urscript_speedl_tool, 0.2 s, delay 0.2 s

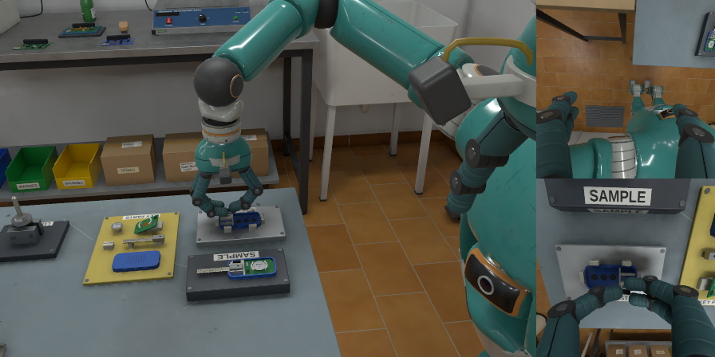R -78 476 663, -1 100 0, -98 -1 -17, 3, tips 0 -12 130, 12 6 130, -12 11 131. L 147 197 217, 0 100 0, -9 0 100, 126, tips 0 75 145, 12 -74 147, -12 -74 147. Base. Camera 507, -1 53 85, 100 2 0

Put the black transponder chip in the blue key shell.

speedl(in_tool([0.003, 0.005, 0.015, 0.00, 0.04, -0.07]), a=5) # right
rq_move(255) # right
set_thumb([0.000, 0.000, 0.000]) # right
set_index([0.000, 0.000, 0.000]) # right
set_middle([0.000, 0.000, 0.000]) # right
speedl(in_tool([0.000, 0.000, 0.000, 0.00, 0.00, 0.00]), a=5) # left
rq_move(0) # left
set_thumb([0.000, 0.000, 0.000]) # left
set_index([0.000, 0.000, 0.000]) # left
set_middle([0.000, 0.000, 0.000]) # left
set_base([0.000, 0.000, 0.00])
